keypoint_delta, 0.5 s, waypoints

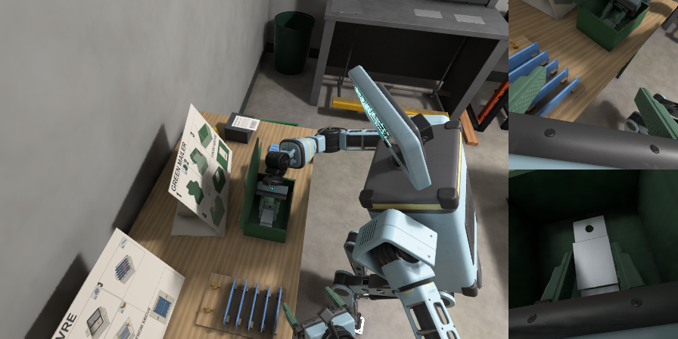R 71 961 604, -16 66 -73, -98 0 22, 43. L 155 799 253, -29 53 80, 94 0 34, 110. Base. Camera 1833, 2 76 65, 100 -2 0

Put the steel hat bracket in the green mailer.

R499500500517501498487501503 L501501500498498502499499498 B500500500
